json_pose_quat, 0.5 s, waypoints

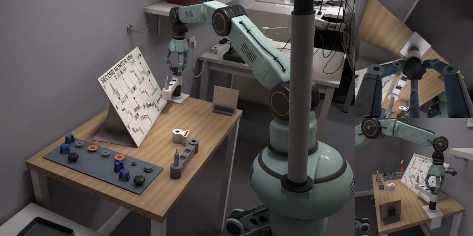R 545 -348 938, 0 0 -100, -99 -15 0, 43, tips 0 -29 146, 25 16 146, -25 16 145. Base. Camera -130 1076 1529, 37 -80 -48, -90 -44 5
{"arm": {"position": [0.545, -0.348, 0.938], "rotation": [0.000, -0.759, 0.651, 0.000], "gripper": 0.043, "thumb": [0.000, -0.029, 0.146], "index": [0.025, 0.016, 0.146], "middle": [-0.025, 0.016, 0.145]}, "base": [0.000, 0.000, 0.000]}

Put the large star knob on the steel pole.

{"arm": {"position": [0.544, -0.348, 0.938], "rotation": [-0.002, -0.544, 0.839, -0.002], "gripper": 0.044, "thumb": [0.000, -0.031, 0.146], "index": [0.027, 0.016, 0.146], "middle": [-0.027, 0.017, 0.145]}}
